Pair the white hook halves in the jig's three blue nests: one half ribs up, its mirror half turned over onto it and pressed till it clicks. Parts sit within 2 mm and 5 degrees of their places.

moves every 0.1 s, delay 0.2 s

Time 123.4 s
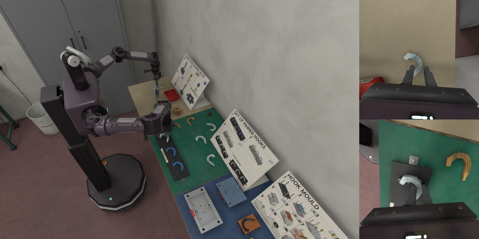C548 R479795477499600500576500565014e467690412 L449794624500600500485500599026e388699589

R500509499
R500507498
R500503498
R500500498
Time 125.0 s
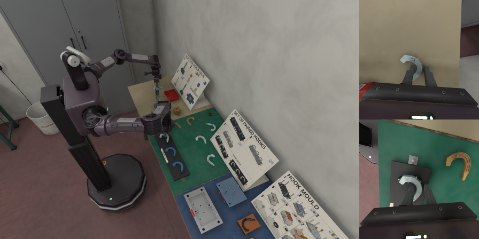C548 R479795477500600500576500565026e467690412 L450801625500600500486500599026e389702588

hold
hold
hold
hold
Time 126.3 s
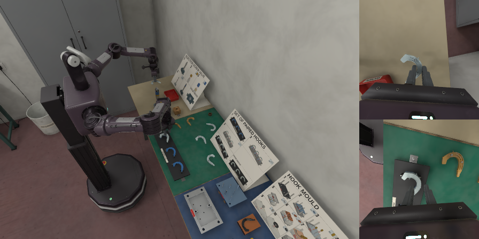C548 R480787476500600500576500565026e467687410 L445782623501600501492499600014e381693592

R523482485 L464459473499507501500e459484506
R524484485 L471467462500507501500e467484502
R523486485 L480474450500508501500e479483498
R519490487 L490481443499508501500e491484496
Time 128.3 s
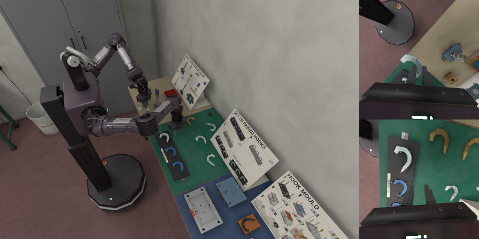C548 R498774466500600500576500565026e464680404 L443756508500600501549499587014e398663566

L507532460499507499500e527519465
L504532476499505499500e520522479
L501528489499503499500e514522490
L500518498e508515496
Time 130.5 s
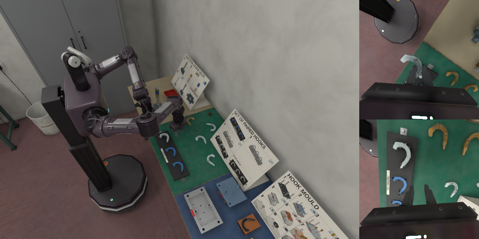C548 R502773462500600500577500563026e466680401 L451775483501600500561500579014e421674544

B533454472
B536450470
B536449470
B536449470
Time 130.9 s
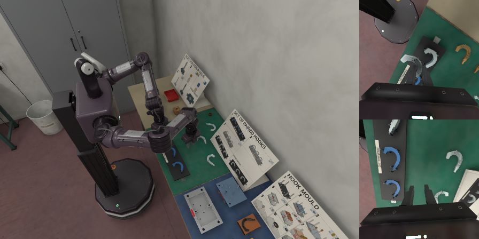C548 R522774437500600500582500557026e480680382 L473775462500600500567500574014e445674527

B534452471
B531456473
B527462477
B521470482
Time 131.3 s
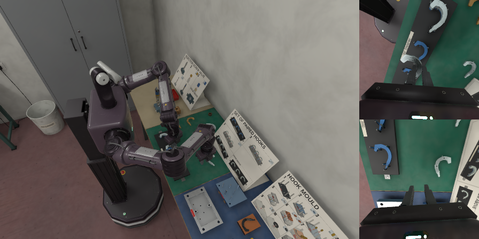C548 R541774407500600501587500549026e495680355 L495775436500600500574500568014e473674504

B515479488
B508489493
hold
hold
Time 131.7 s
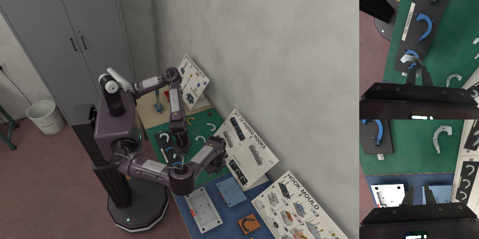C548 R551774389500600501589500545026e502680338 L506775421500600500577500564014e489674488

hold
R500500499
hold
hold
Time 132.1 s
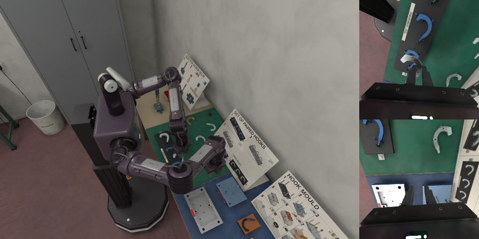C548 R550773390500600500589500545026e503680338 L505775422500600500577500564014e490674487

hold
hold
L497508501
L497517499
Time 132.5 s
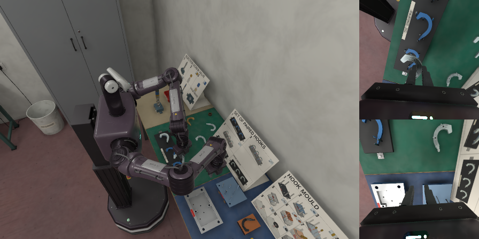C548 R551774389500600500589500545026e503680337 L506775421500600500577500564014e490674487

L496522498
R499500500 L496522499
L497515500
L498507500
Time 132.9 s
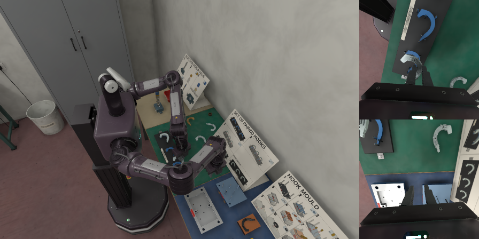C548 R551774389500600500589500545026e503680338 L505783420500600500577500564014e492678485

hold
L498500501
hold
hold
hold
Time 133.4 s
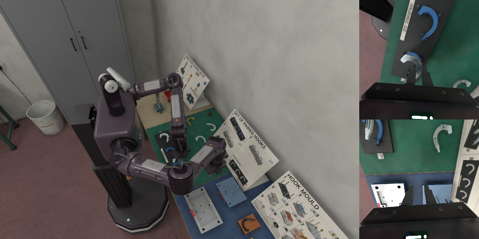C548 R550774389500600500589500545026e503680337 L504786420500600500577500564014e493681484

L499506500500501500500
L500512499
L500515499
L499514500e502508496
L498511500e501505496
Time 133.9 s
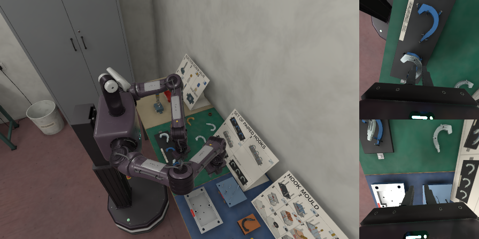C548 R550774389500600500589500545026e503680337 L504789420500600500578500563014e493683483

L499508501
L499508501
L499507500
hold
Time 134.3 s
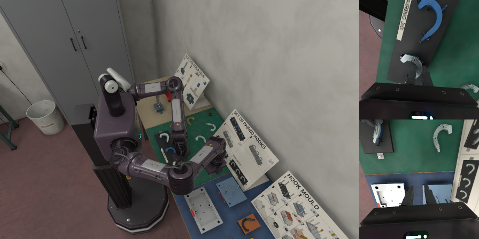C548 R550774389500600500589500545026e503680337 L505795419500600500578500563014e494686482

L499500501
L499500501
hold
L499500501500500500512
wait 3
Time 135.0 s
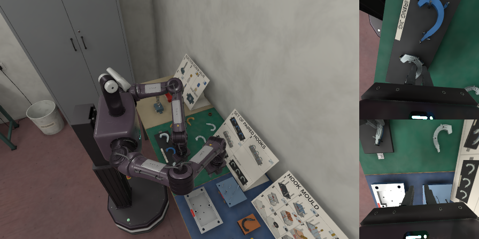C548 R550774389500600500589500545026e503680337 L505796419500600500578500563014e494687481

hold
hold
L499497501
L499487501
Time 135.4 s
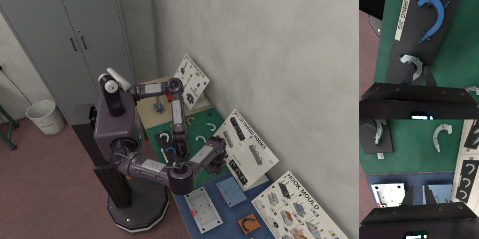C548 R551774389500600500589500545026e503680337 L505797419500600500578500563026e494687481

L501476504499499500500
L509473519499495500500
L519476535500491500500e493482530
L527485546500489500500
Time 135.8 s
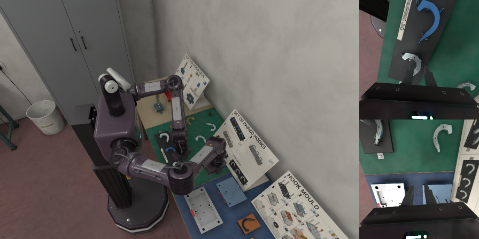C548 R550774389500600500589500545026e503680337 L506790421500600499577500564026e494684483

L530493551500488500500
L530499553500487500500
L531501552500487500500
L531503552501487500500e493503523
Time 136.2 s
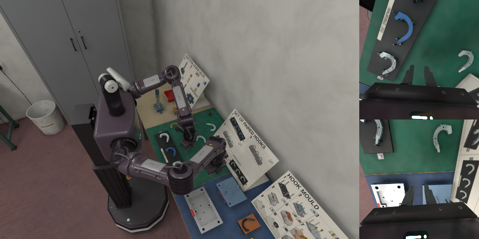C548 R551774390500600500589500545026e503680338 L518784442500600499564501577026e490679499

L530503553501486500500e493502519
L530503553500486499500e494505517
L531503553500487499500e496509514
L531503552500487500500e498517513
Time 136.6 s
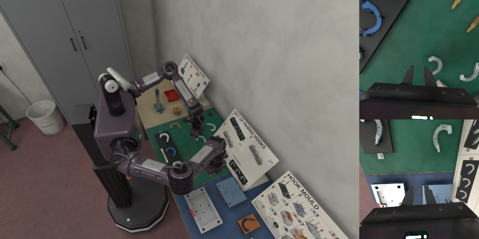C548 R551774390500600500589500545026e503680337 L532786465500600500546500589026e486680511

R499499500 L530504552500487500500
L529506551500487500500e503520503
L528507548501488499500e506521497
L524508542501490499500
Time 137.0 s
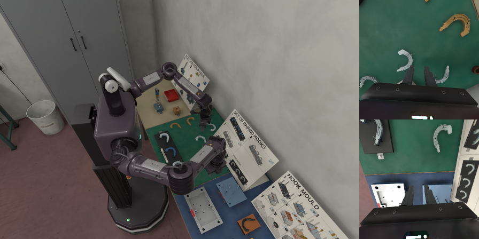C548 R551774390500600500589500545026e503680337 L546788488500600499528501596026e484685518

L521509534500492499500
L514510524
L508510515501499500500e508519487
L503507507
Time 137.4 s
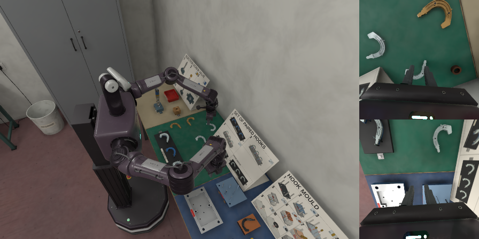C548 R551774390500600500589500545026e503680337 L557792506500600499514501599026e486693516

L500504502
hold
hold
hold
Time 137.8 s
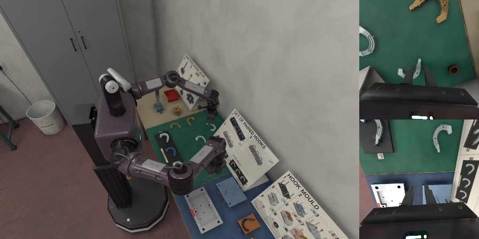C548 R551774390500600500589500545026e502681337 L559795509500600500514500599026e488698514

hold
hold
L497499498
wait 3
L498505499
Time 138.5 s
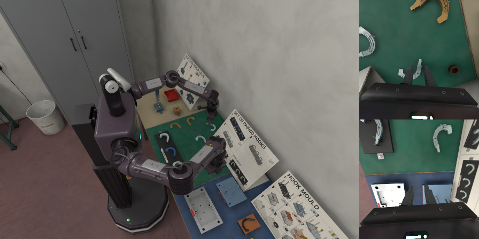C548 R551774390500600500589500545026e503681337 L559795508500600500513500599026e488697514

L498511499
L498513499
L498512500500499499500
hold
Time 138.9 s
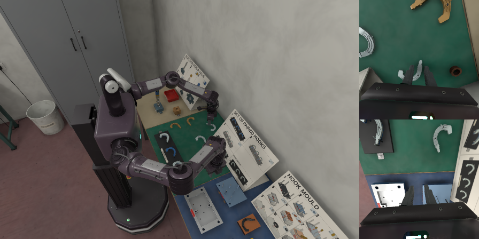C548 R550774390500600500589500545026e503681337 L558798508500600500514500599026e488699513

L498501501500500500500
L498499500
L498499499500500500474
L498499500
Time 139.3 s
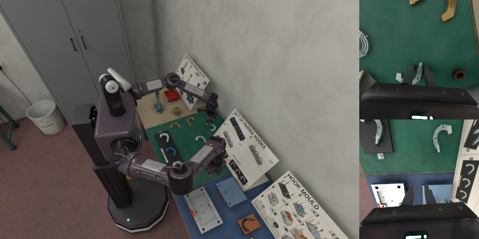C548 R550774390500600500589500545026e503681337 L558801508500600500513500599026e488701513

hold
hold
hold
hold
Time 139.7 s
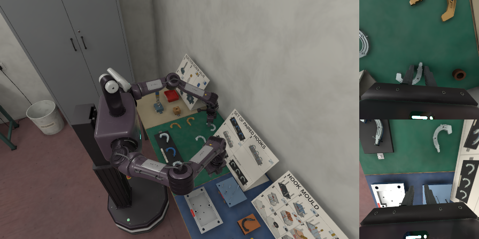C548 R551774390500600500589500545026e502681337 L558801508500600500513500599023e488701513

hold
hold
R500492509505499503500 L498488500499500499500
R500484520511498506500 L498476498497501498500
R499480526519496509500 L499463495489503494500
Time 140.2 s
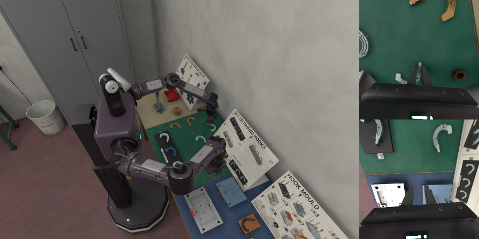C548 R551774390500600500589500545026e503681337 L558801508500600500513500599011e488701513

R498478529526494513500 L498455489481505490500
R498476530530493514500 L497449482477506486500
R499475531531494513500 L496448475475507484500e461494543
R499475530531495513500 L494451468474507483500e460503539
